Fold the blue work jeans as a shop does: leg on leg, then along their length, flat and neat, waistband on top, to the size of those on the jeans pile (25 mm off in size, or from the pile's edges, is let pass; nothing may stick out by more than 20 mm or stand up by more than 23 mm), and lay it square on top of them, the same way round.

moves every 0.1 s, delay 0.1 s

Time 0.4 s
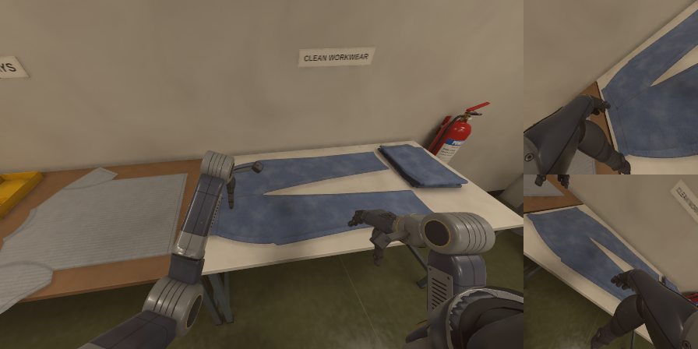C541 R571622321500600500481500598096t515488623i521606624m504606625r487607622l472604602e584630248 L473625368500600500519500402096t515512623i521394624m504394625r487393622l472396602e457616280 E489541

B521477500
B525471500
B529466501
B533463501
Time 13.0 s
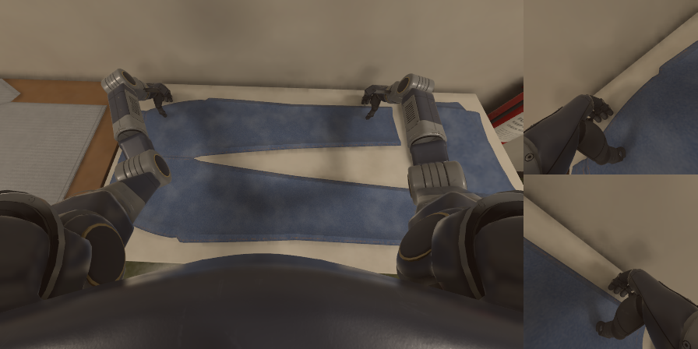C567 R607654389500600500505500600063t515508624i521586626m504586625r488586622l473588610e596599285 L404654391500600500496500400063t515492625i521414626m504414625r488414622l473412610e431606294 E500566

Lt500500499
hold
R499500499 L500500499
R499501499 L500501499
R500502498 L500502499
R500503498 L500503499t500499501
hold
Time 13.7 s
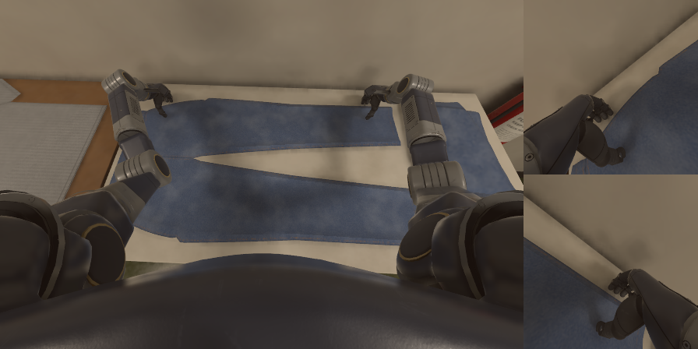C567 R607654389500600500505500600062t515508624i521586626m504586625r488586622l473588610e595599286 L404654391500600500496500400063t515492624i521414626m504414625r488414622l473412610e431606294 E500566

L500503498
R499504499t500499500
hold
Rt500499500
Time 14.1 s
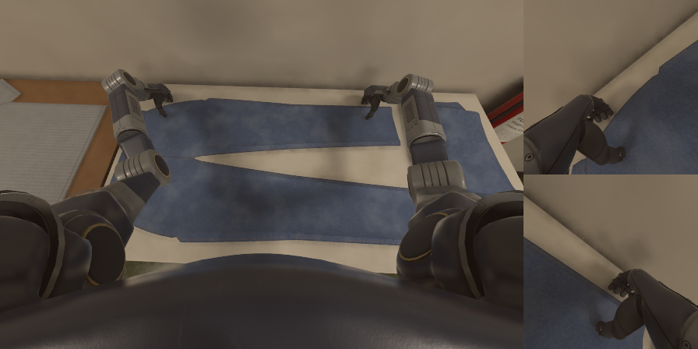C567 R607654389500600500505500600063t515508624i521586626m504586625r488586622l473588610e595599286 L404654391500600500496500400062t515492624i521414626m504414625r488414622l473412610e431606295 E500566

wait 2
R500503498t500505500i500496500m500495500r500495500l500498500 Lt500495500i500504500m500505500r500505500l500502500
R500503497
Rt500505500i500496500m500495500r500495500l500498499 L500503497m500505500r500505500l500502500
R499503497t500505500i500495500m500495500r500495500l499497499 L500503497i500504500m500505500r500505500l499503499
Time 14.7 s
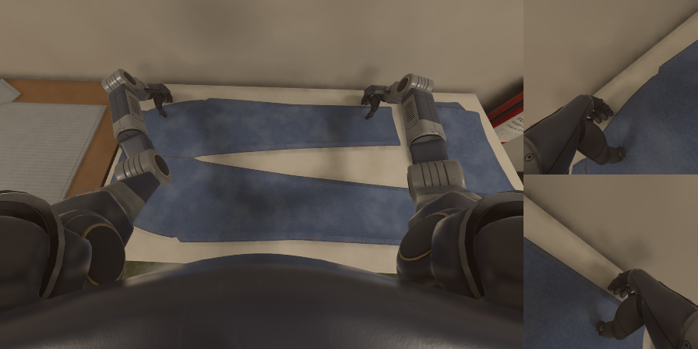C567 R607654389500600500505500600058t515509624i521583626m504582625r488583622l473586610e595599286 L404654391500600500496500400059t515491624i521417626m504418625r488417622l473414610e431606295 E500566

R499503497t500505500i500495500m500495500r500495500l499496500 L500503498t500495500i500504500m500505500r500505500
R500503497t500505500i500495500m500495500r500495500l500495500 L500503497i500505500m500505500r500505500l500503500
R500503497t500505500i500495500m500495500r500495500l500494500 Lt500495500i500505500m500505500r500505500l500505500
Rt500505500i500495500m500495500r500495500 L500503497t500495500i500506500m500505500r500505500l500506500
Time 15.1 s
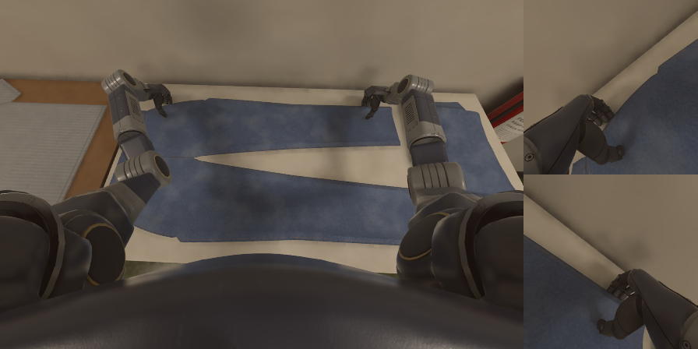C567 R607654388500600500505500600049t515512624i521577626m504576625r488576622l472581609e596600285 L404654390500600500496500400050t515488624i521422626m504424625r488424622l472417609e431606294 E500566

R499503497t500505500i500494500m500495500r500495500l500495500 L500503497t500495500i500506500m500505500r500505500l500504500
R499504497t500505500i500494500m500495500r500495500l500494500 L500504497t500495500i500506500m500505500r500505500l500505500
R500504497t500505500i500494500m500495500r500495500 L500504497t500495500i500507500m500505500r500505500l500505500
R500503497t500505500i500494500m500495500r500495500l500495500 L500503497t501495500i500507500m500505500r500505500
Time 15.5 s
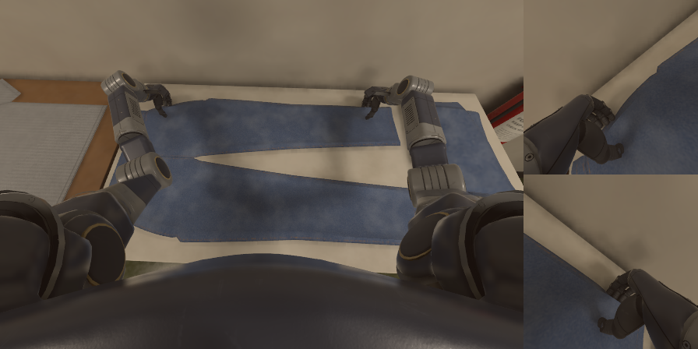C567 R606654388500600500505500600041t515515624i521571626m504571625r488571622l472575609e596600285 L404654390500600500496500400042t514486624i521428626m504430625r488429622l472423609e432607294 E500566

R500504497t500505500i500494500m500495500r500495500l500495500 Lt501495500i500507499m500505500r500505500l500505500
R500504497t500505500i500494500m500495500r500495500l500495500 L500504498t501494500i500507499m500505500r500505500l500505500
R500504497t500506500i500494500m500495500r500495500l500495500 L500504497i500507500m500505500r500505500l500505500
R500503497t500506500i500494500m500495500r500494500l500495500 L500504497t500494500m500505500r500505500l500505500
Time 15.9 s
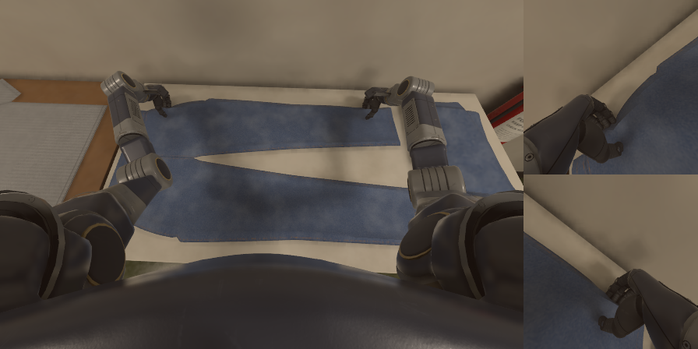C567 R606654387500600500505500600032t515518624i521564626m504565625r488565622l472569609e596601284 L404654389500600500496500400032t515483624i521436625m504436625r488435622l472430609e432607293 E500566

R500503497t500506500i500493499m500495500r500494500l500495500 L500504497t500493500i500505500m500505500r500505500l500505500
Rt500506500i500493499m500495500r500494500l500495500 L500504497t500493500i500507500m500505500r500505500l500505500
R500504497t500506500i500494500m500495500r500494500l500495500 L500504497t500492500i500507500m500505500r500505500l500505500
R499504497t500507500i500495500m500495500r500494500l500495500 L500504497t500492500i500507500m500505500r500505500l500505500
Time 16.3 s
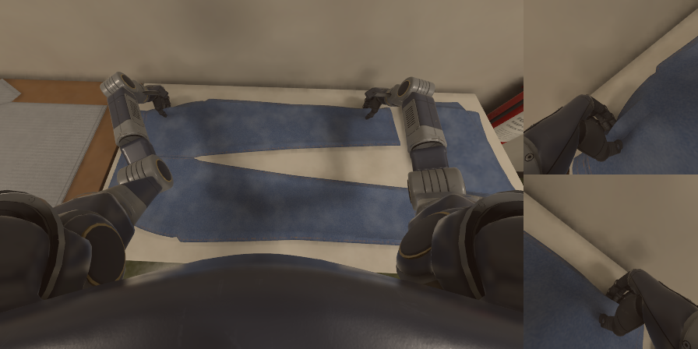C567 R606654386500600500505500600022t515521624i521557625m504559625r488558622l472563609e596601283 L404654388500600500496500400023t515480625i521442626m504442625r488441622l472436609e432608293 E500566

R499503497t500507500i500495500m500495500r500494500l501495500 Lt500497500i500508499m500505500r500505500l501505500
Rt500508500i500494499m500495500r500494500l501495500 L500505498i500509498m500505500r500505500l501505500
R500504499t500508500i500494499m500494500r500494499l500495500 Lm500505500r500506500l500505500
Rt500509500m500494500l500495500 L500504498m500506500r500506500l500505500
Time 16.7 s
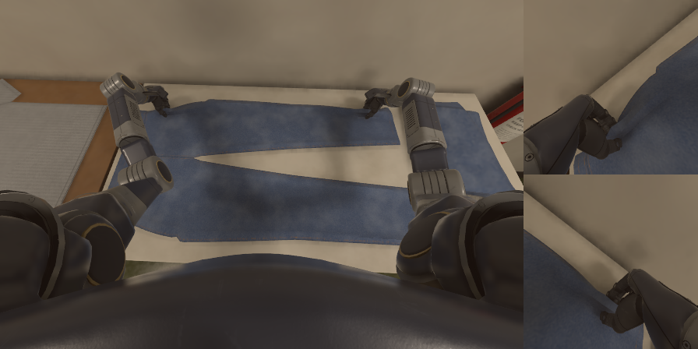C567 R606654386500600500505500600011t515526625i521551626m504553626r488551622l473556609e596602283 L404654388500600500496500400014t514477625i521449626m504447626r488447622l473442609e432608292 E500566

Rt500506499i500498499m500499499l500494500 Lt501486497i499504498m500503498l500508500
R500504498t502522493i499490496m500495497r500499500 Lt503471492i498510495m500506496
R500503498t504536485i498484492m501491495 Lt505459484i498516491m501508494
R501503499t505543480i497481490m501489495 Lt505459483i498517491m501508496
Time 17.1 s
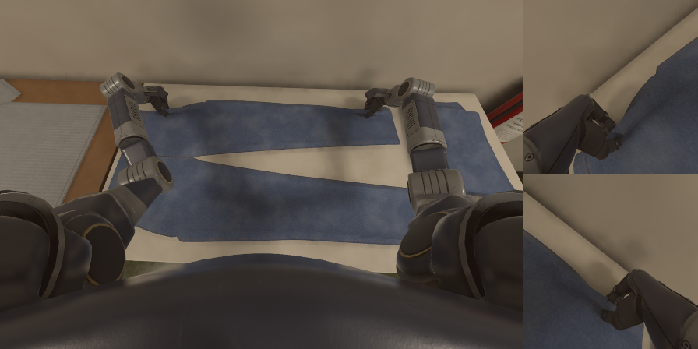C567 R606654386500600500505500600003t515529625i521546624m504549625r488547621l472550609e596602283 L404654388500600500496500400003t514473624i520456623m504452624r488453622l472450610e432609292 E500566

hold
Lm499509496
R500503499m501490494 Lt505461482m499511495
Rt505541480m501489495 Lt505460482
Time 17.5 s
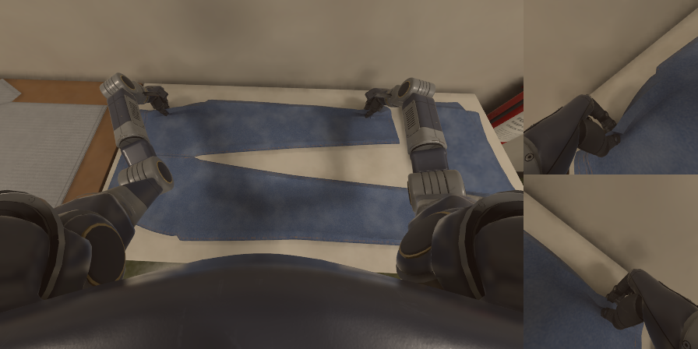C567 R606654386500600500505500600001t515531625i521547625m504547625r487547622l472549609e596602283 L404654388500600500496500400001t515470624i521454624m505452625r488453622l472451609e432609292 E500566

R500501498 L499502499t505459481
R500498498 L499500499
R501494497t505541480 L499496498501500500500m502511494
R501489495502500499500 L499491496
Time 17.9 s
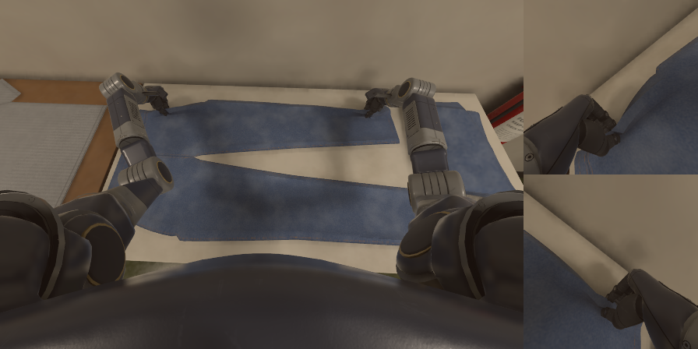C567 R606654385500600500505500600000t515532625i521547625m504547625r488547622l472549609e596602282 L404654387500600500496500400001t515469624i521454624m503453625r488453622l472451609e432609292 E500566

R501483492 L499485494502500500500
R501480490502499500500 L499482493503500500500
R501480490502499500500t504541480 L499480492t505460481
R501479489503500500500 L499479491502500500500
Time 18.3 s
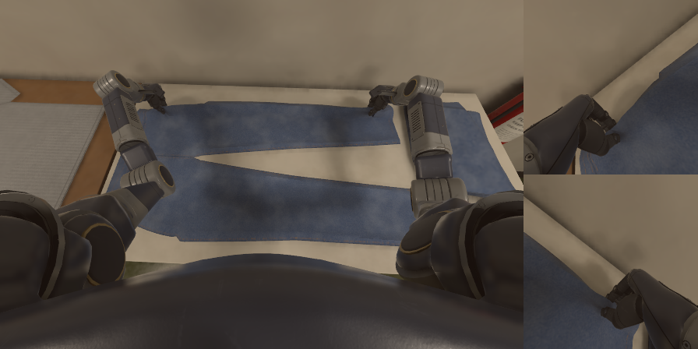C567 R607647382500600503504497600000t516532625i521547625m504547626r487547622l472549609e598604277 L404649385500600503496503400001t515469624i521453625m505452626r488453622l472451609e433611289 E500566

R501479487503500500500 L498480491503500499500
R501480486503500500500 L498480490503500499500
R500480484504500500500 L498480488504500500500
R500479483504500500500 L497480487504500500500
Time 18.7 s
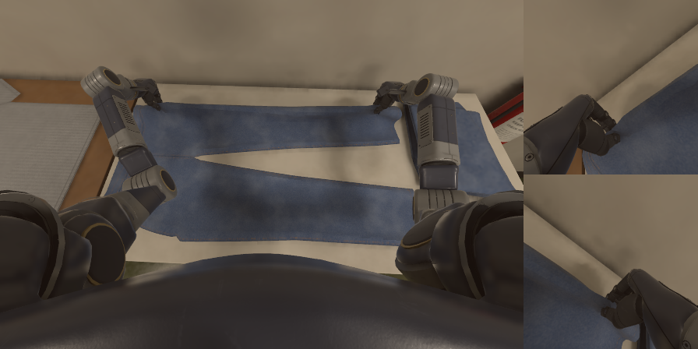C567 R607639377501600507504493600000t516532625i521547625m504547626r487547622l472549609e598606272 L404640381501600506495506400001t515468624i521453625m505452626r488453622l472451609e434613287 E500566

R500480482504500499500e502504485 L497480486504500500500
R500481482504500499500m501489493e502504485 L497480486504500500500
R500483481504500500500 L498481486504500500500
R500483480504500500500 L497482485503500500500
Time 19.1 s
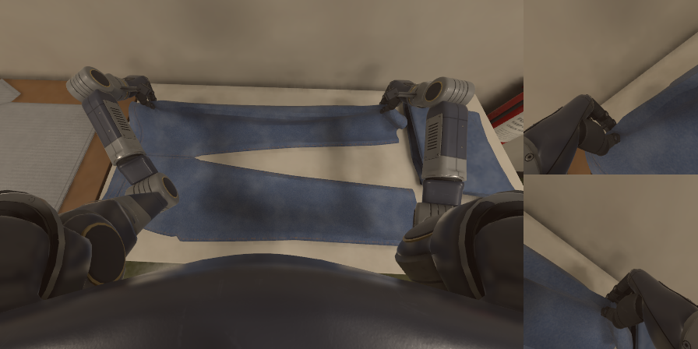C567 R606631370501599514504486599000t516533625i521548625m504547626r487547622l472549609e599609264 L404632376501599513495513401001t515468624i521453625m505452626r488453622l472451609e434615283 E500566

R500484479504500500500 L497482484504500499500
R501486479503500500500 L497484483504500499500
R501488479504499500500 L497485483504500500500
R500489478504499500500 L497486483504500500500
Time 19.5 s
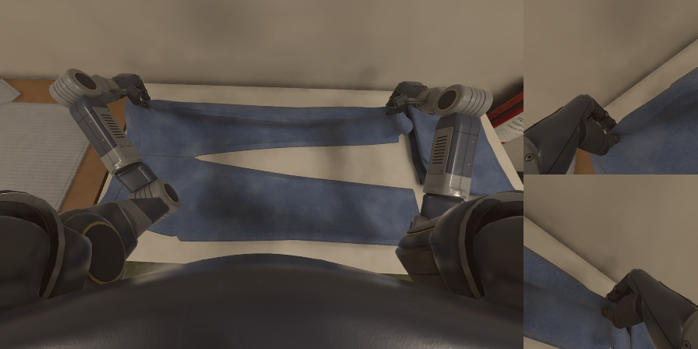C567 R606624362501598519504481598000t516533625i521548625m504547625r487547622l472549609e596613257 L403625370501598518495518402001t515468624i521453625m505452626r488453622l472451609e435618280 E500566

R500490478504500500500 L497487482504500500500
R500490478505500499500 L497488482505500500500
R500491477505500499500 L496488481506499500500
R500491476504500500500 L496488480505499499500
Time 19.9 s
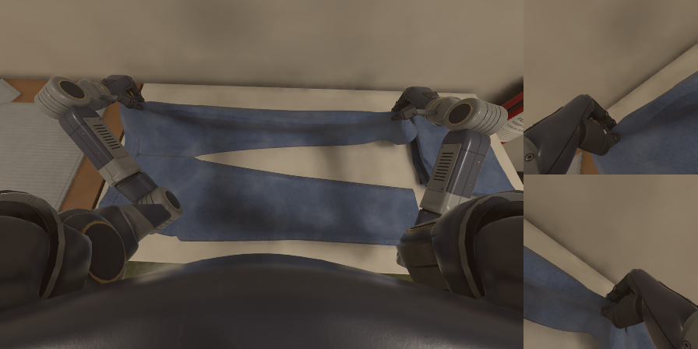C567 R606620352502596527504473596000t516533625i521548625m504547625r487547622l472549609e589619248 L403619362501597526495526403001t515468624i521452625m505452626r488453622l472451609e437621273 E500566

R500491476504500500500e486508485 L497489479505500499500
R500492476505500500500e483508485 L497490479505500500500
R500493475505500500500e479509487 L497491478505500500500
R500494475505500499500 L497491478506500500500
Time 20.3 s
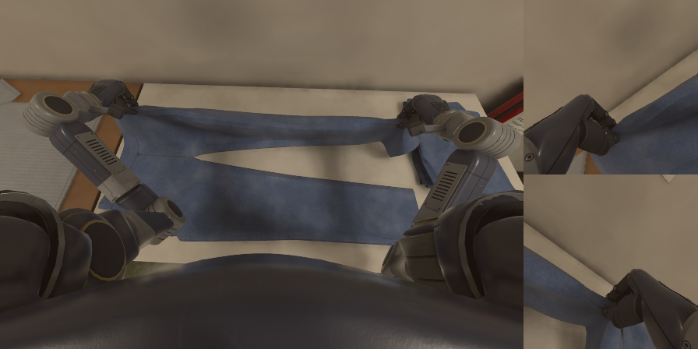C567 R605617343502594533504467594000t516533625i521548625m504547625r487547622l472549609e583622243 L402616355502595532496532405001t515468624i521452625m505452626r488453622l472451609e438623270 E500566

R499495476504500499500 L497492479505500500500
R500496478503500500500e473507499 L497493480504500500500
R500497481503499500500e476506502 L497495483504500500500
R500499485502499500500e482504501 L497496487503500499500
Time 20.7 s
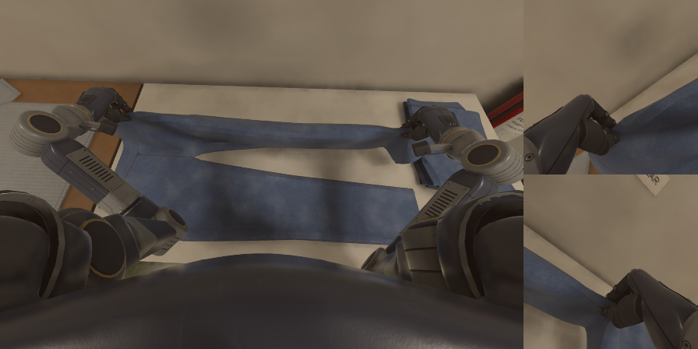C567 R605615334502592539504461592000t516533625i521548625m504547626r487547622l472549609e571626240 L402613346502592539495539408001t515468624i522452625m505452626r488453622l472451609e440625264 E500566

R501499489502500500500e488503501 L497497491
R501499493e493502502 L498498494501499500500
L498499496
R502499498 L499498498501500500500
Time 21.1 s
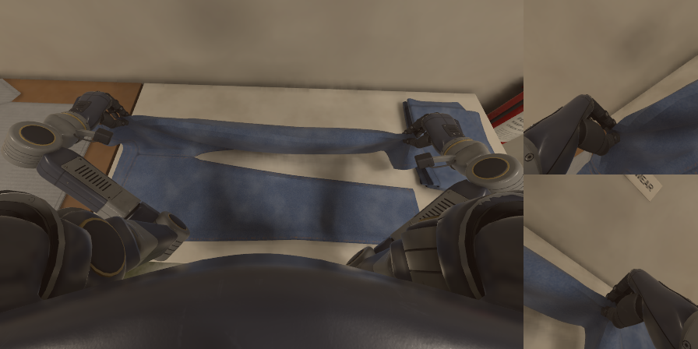C567 R604615329502591542504458591000t516533625i521548625m504547626r487547622l472549609e564627241 L402612343503591541496541409001t515468624i522452625m505452626r488453622l472451609e441626261 E500566

hold
hold
hold
hold
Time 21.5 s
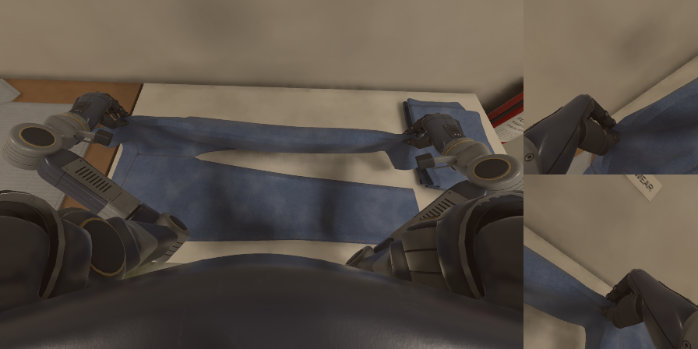C567 R604615329502591542504458591000t516533625i521548625m504547626r487547622l472549609e564627241 L402612342503591542496542409001t515468624i522452625m505452626r488453622l472451609e441626261 E500566

hold
hold
hold
hold
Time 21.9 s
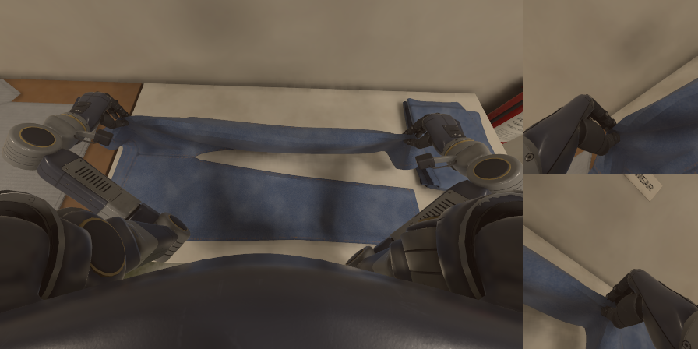C567 R604615329502591542504458591000t516533625i521548625m504547626r487547622l472549609e564627241 L402612342503591542496542409001t515468624i522452625m505452626r488453622l472451609e441626261 E500566

hold
hold
hold
hold
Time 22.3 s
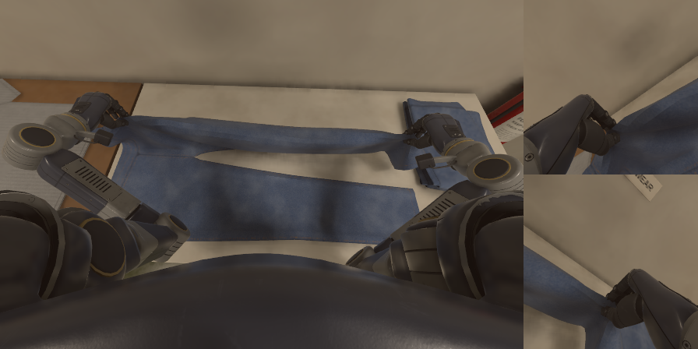C567 R604615329502591542504458591000t516534625i521548625m504547626r487547622l472549609e564627241 L402612342503591542496542409001t515468624i521452625m505452626r488453622l472451609e441626261 E500566

R501499500 L498498500 B499500500
R501499501 L498498501 B498500500
R501499502 L498498502 B496500500
R501499504 L498498504 B495500500
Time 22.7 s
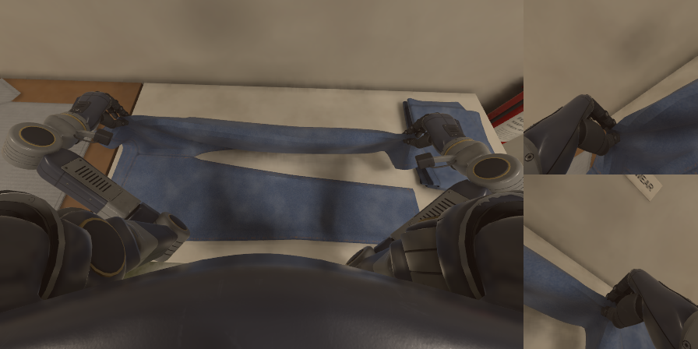C567 R604615329502591542504458591000t516534625i521548625m504547626r487547622l472549609e564627241 L402612343503591542496542409001t515468624i521452625m505452626r488453622l472451609e441626261 E500566

R501499505 L498498505 B494500500
R502499506 L499499506 B493500500
R502499508 L499499508 B491500500
R501499509 L498498509 B490500500
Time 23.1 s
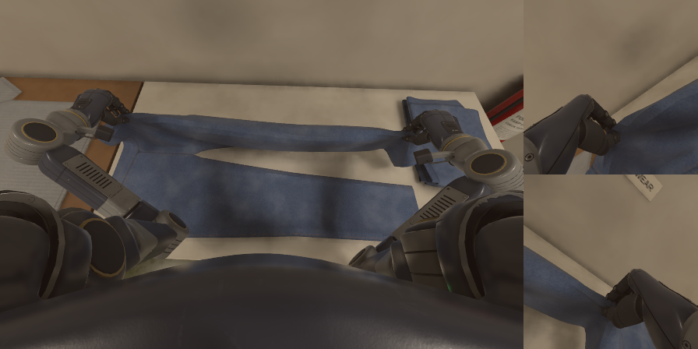C567 R604615332502591542504458591000t516534625i521548625m504547626r487547622l472549609e566627241 L402612345503591542496542409001t515468624i521452625m505452626r488453622l472451609e440625262 E500566

R501498509 L498498510 B489500500
R501499511 L498498511 B489500500
R501499512 L498498512 B488500500
R502499513 L499498513 B487500500
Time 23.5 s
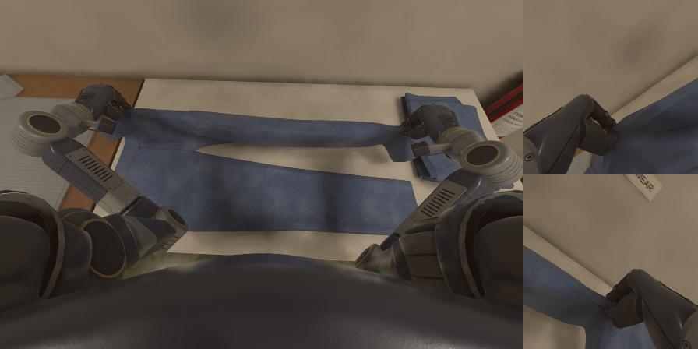C567 R604615337502591542504458591000t516534625i521548625m504547626r487547622l472549609e570626243 L401612350503591542496542409001t515468624i522452625m505452626r488453622l472451609e439624265 E500566

R502499513 L499498513 B485500500
R501498514 L498498513 B485500500
R501498514 L498498514 B485500500
R501499515 L499498516 B484500500
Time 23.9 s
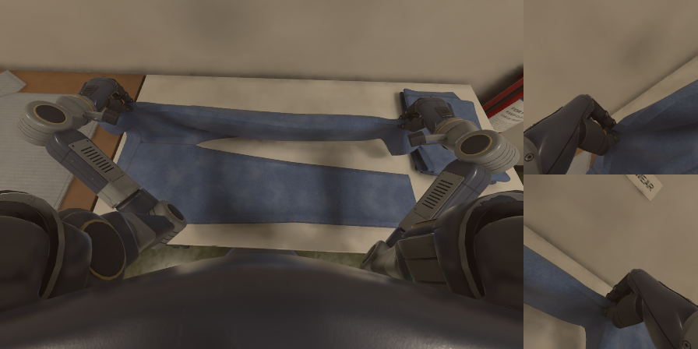C567 R604615343501591542504458591000t516534625i521548625m504547626r487547622l472549609e575625244 L401612356503591542496542409001t515468624i522452625m505452626r488453622l472451609e438623268 E500566

R501500516 L498498516 B484500500
R502498515 L498498515 B484500500
R502498515 L498498516 B483500500
R501498516 L499498516 B483500500
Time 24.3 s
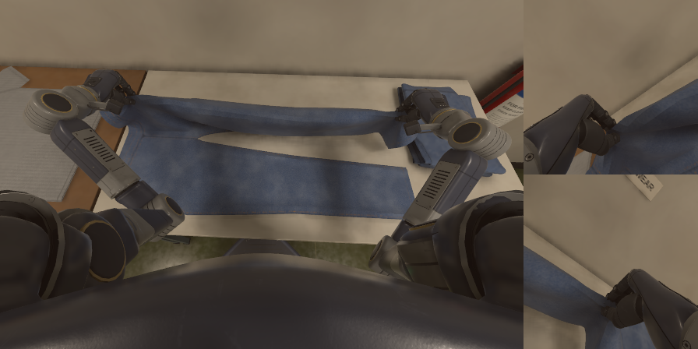C567 R604615351502591541504458591000t516534625i521549625m504547626r487547622l472549609e581623247 L401612364503591542496542409001t515468624i522452625m505452626r488453622l472451609e437621272 E500566

R501498515e513493507 L499497515 B484500500
R501499516e513493507 L498498516 B484500500
R502499516 L498498516 B484500500
R501499515 L498498514 B484500500
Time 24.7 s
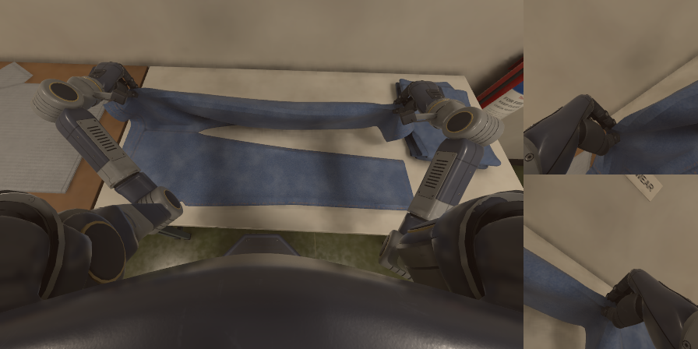C567 R604615358502591541504459591000t516534625i521549625m504547626r487547622l472549609e585621251 L401612371503591542496542409001t515468624i522452625m505452626r488453622l472451609e436619276 E500566

R502498513 L498497514 B485500500
R502498513 L498498513 B486500500
R502498513 L498498513 B487500500
R501499513 L499498513 B487500500
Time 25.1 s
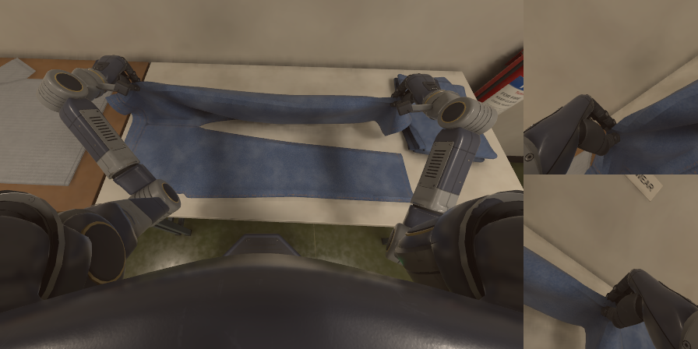C567 R604615364502591542504458591000t516534625i521549625m504547626r487547622l472549609e588619255 L401612377503591542496542409001t515468624i522452625m505452626r488453622l472451609e435617280 E500566

R501498511 L499497512 B488500500
R501498509 L498498509 B489500500
R502498509 L498498508 B490500500
R501498509 L498498508 B491500500
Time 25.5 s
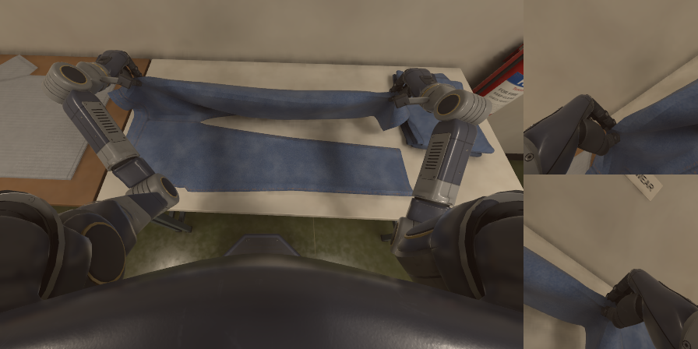C567 R604615369502591542504458591000t516534625i521549625m504547626r487547622l472549609e590617258 L401612383503591542496542409001t515468624i522452625m505452626r488453622l472451609e434615283 E500566

R501498507 L498497507 B492500500
R501498506 L498498506 B494500500
R502498504 L498498504 B495500500
R502499503 L498498503 B496500500
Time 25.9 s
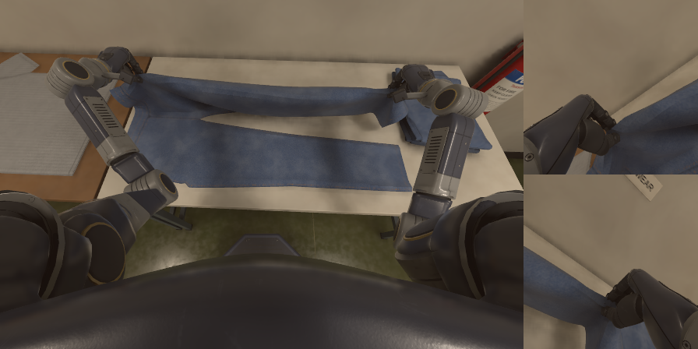C567 R604615373502591542504458591000t516534625i521549625m504547626r487547622l472549609e591616260 L401612386503591542496542409001t515468624i521452625m505452626r488453622l472451609e434614285 E500566

hold
R501498500 L498497500 B499500500
hold
hold
